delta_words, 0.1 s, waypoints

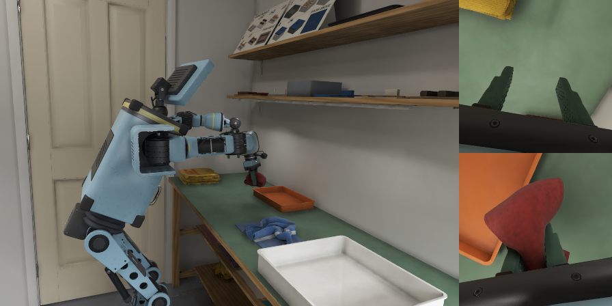R 156 426 1603, 24 97 -10, -45 2 -89, 20. L 41 358 1952, 2 100 -1, 92 -1 40, 58. Base. Camera 1341, 1 17 99, 100 -4 0

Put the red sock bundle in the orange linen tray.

R right 1 near 1 tipaway 0 close 1 L right 0 B500500500
